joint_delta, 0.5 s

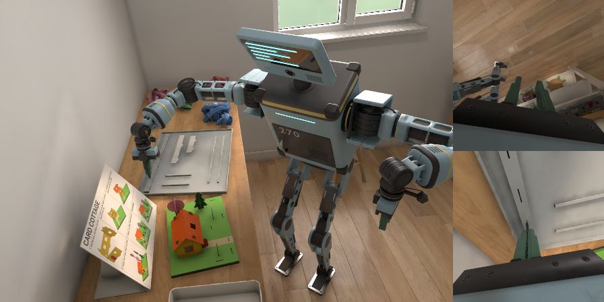R joints 114 80 -105 77 -79 66 -40, 475 -600 60, 17 11 -98, -55 83 0, 2. L joints 124 93 -97 132 -89 92 -51, 331 417 152, 0 0 -100, 100 0 0, 30. Torso joints 419. Base. Camera 1228 553 1036, -62 -54 -57, -60 79 -10

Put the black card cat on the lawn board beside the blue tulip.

R508504507503496514503498 B500500500
